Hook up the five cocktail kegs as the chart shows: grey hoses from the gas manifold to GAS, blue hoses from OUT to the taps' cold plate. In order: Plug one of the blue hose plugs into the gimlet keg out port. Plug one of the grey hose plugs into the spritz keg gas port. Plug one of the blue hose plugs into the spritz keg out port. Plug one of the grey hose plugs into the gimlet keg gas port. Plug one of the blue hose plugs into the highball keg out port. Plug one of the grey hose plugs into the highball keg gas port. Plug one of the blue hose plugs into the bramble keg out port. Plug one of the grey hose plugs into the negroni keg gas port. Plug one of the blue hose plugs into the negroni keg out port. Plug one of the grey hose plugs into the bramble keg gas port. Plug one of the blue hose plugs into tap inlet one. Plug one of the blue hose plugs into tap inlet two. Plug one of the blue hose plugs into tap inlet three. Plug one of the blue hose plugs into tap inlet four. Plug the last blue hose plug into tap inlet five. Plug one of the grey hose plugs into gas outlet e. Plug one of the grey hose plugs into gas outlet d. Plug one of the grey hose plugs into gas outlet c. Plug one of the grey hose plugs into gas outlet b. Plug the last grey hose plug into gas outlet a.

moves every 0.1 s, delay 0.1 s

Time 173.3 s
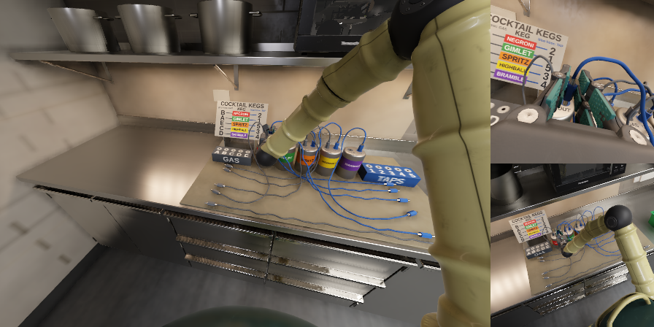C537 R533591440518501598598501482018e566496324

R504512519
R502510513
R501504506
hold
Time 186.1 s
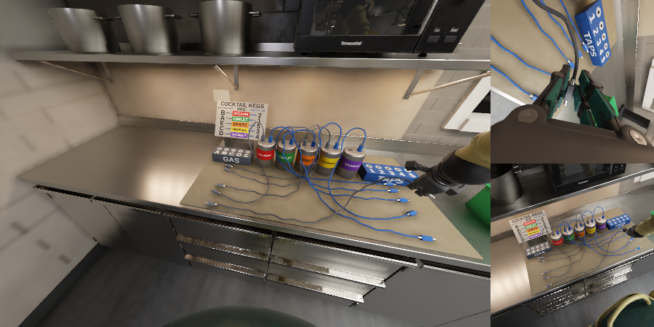C537 R652600357544573553576439523018e586461269

R477485523517507502500e503499495
R477485523518506502500e512500493
R478486523518505503500e521502492
R478488524518503504500e529505491
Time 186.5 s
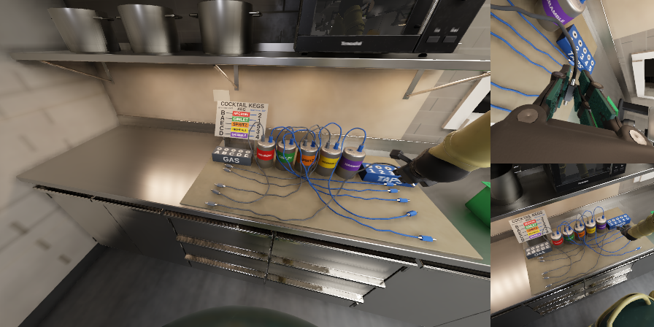C537 R643594366548559565578438499018e588461267

R479488525518501506500e536508491
R479489524519500506500e542512492
R481490524519499507500
R482491525518498507500
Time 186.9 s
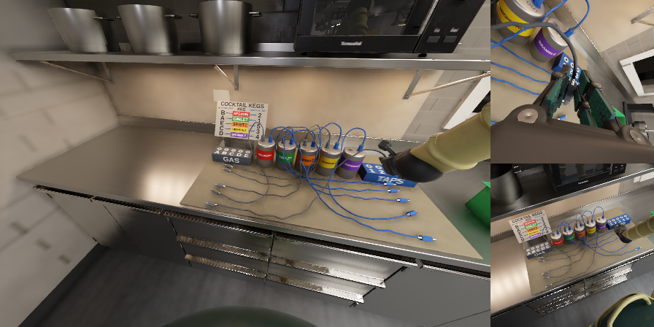C537 R633589377545544577583448481018e604465264

R484492526517497508500
R485493527517496508500
R488495527517495509500e553532505
R492497528517495510500e551536508
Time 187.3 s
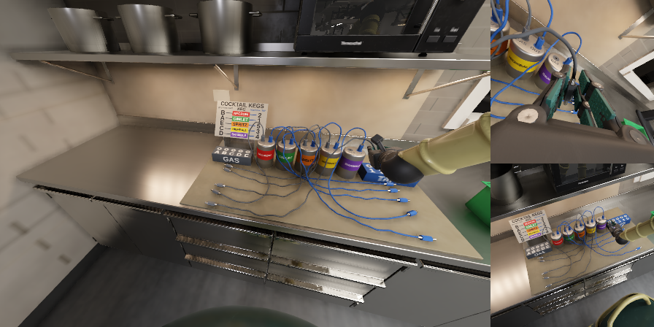C537 R627585388538529588589464473018e624475266

R495499531516494510500
R498501535516494510500
R504504540515494510500e547550517
R509509543514494510500e541552521
